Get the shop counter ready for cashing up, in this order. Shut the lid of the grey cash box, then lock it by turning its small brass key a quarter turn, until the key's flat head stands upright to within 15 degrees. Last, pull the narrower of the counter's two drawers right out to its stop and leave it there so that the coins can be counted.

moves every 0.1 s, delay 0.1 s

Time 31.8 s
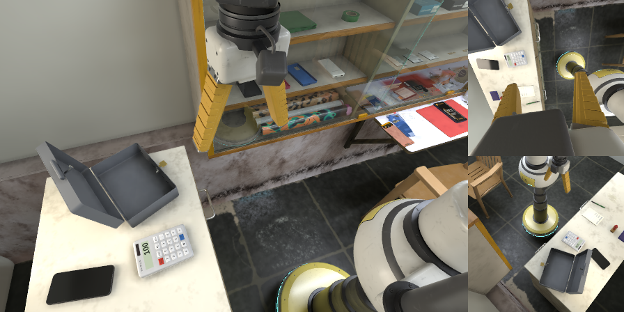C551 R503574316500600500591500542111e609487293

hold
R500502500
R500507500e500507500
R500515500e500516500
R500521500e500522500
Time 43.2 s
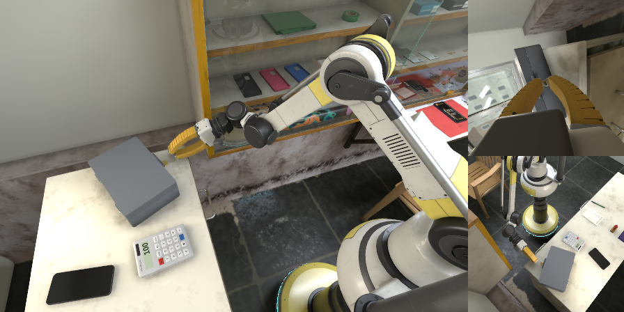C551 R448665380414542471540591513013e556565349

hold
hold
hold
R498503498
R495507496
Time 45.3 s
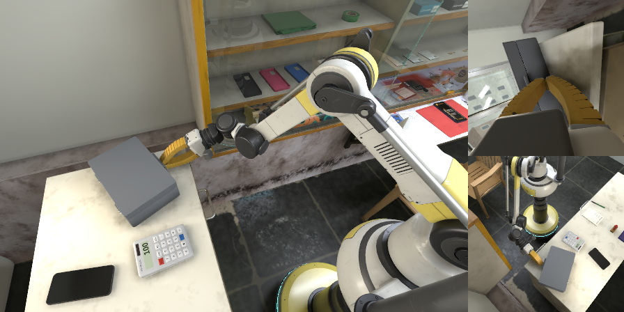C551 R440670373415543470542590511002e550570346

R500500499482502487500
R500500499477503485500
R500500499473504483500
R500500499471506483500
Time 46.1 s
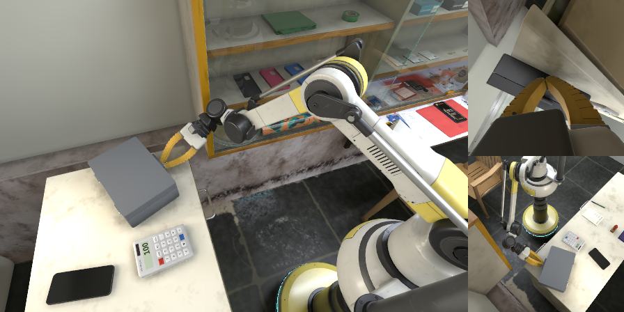C551 R441671372429546447570547447000e549577351

R501500499476514483500
R501500499479514484500
R501500499483511486500
R501500499487508488510
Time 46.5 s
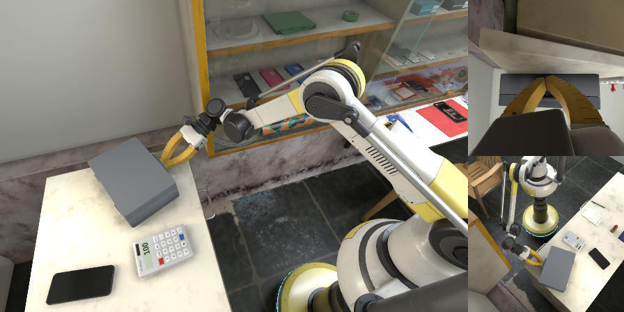C551 R441671372429546446564511424000e549578351

R501500499493504493507
hold
hold
hold
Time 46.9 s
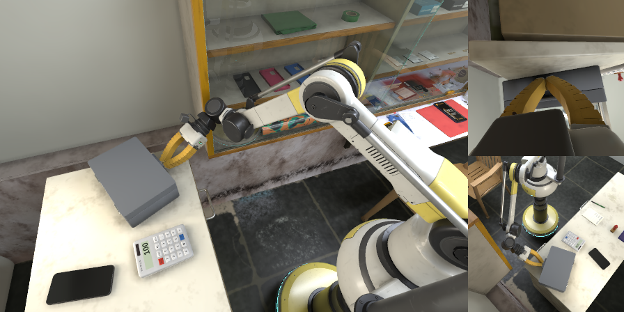C551 R441671372430547446562502422011e549578351

hold
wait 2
R504498503500502500500
R509495507501503500500
R515491511504503500500
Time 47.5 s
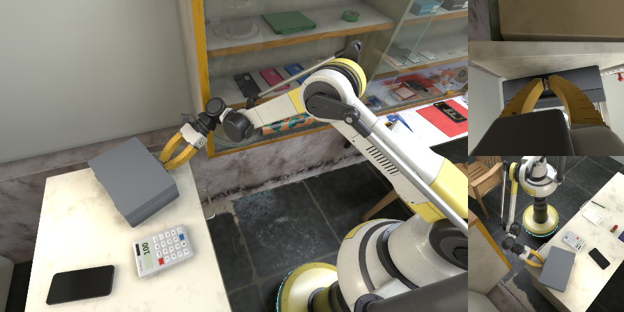C551 R441671372430547447561502421014e549577351

R519488512508500500500
R526487508516492500500
R532488502524484500517
R537490494527479499500
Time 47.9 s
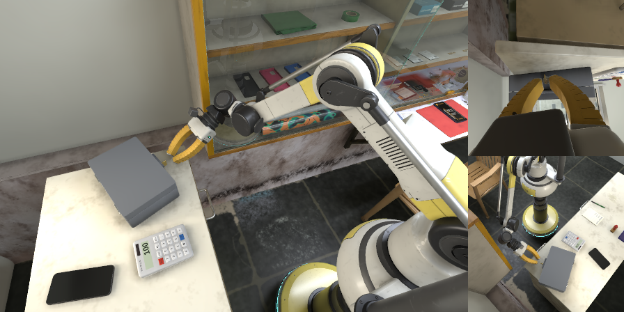C551 R451666376432555452565517426014e556564349

R540492487527478499500
R541495481525477499500
R541497478524475498500
R538500476523475497500
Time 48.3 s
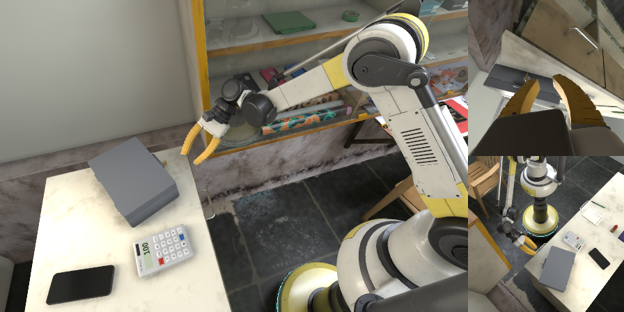C551 R466663372445571457582537457031e562552342

R534504476522474496500
R527508478521474496500
R519511482519475496500
R510511488515479496500
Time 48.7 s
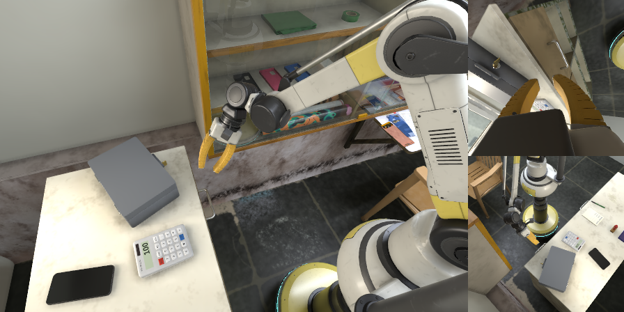C551 R482665361464587467591540508031e566541331

R504510493510484496500
R500506497505491497500
R499502499502497499500
hold
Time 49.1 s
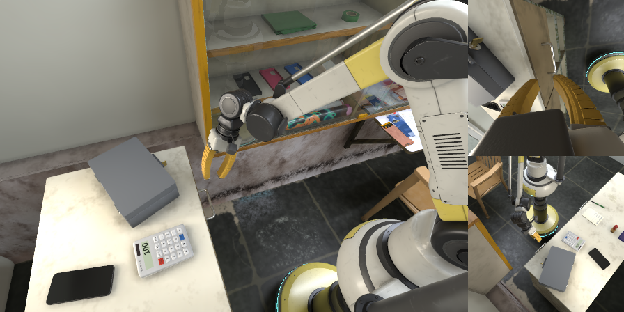C551 R484668359474593473589534530031e565541329

hold
R500501500
R500504500e500504501
R500510500e500511500
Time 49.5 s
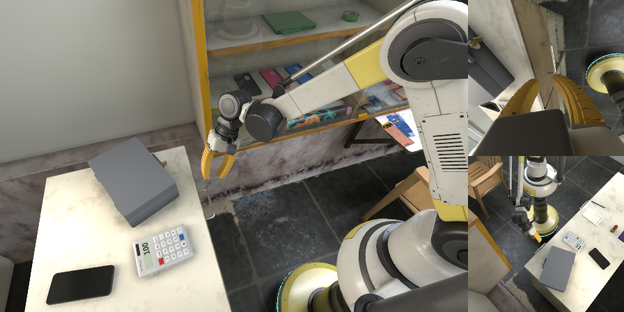C551 R484668359474593473589534531031e565542329

R500518500e500518500
R500524500e498523501
R500529500e497526503
R500526500e498524502
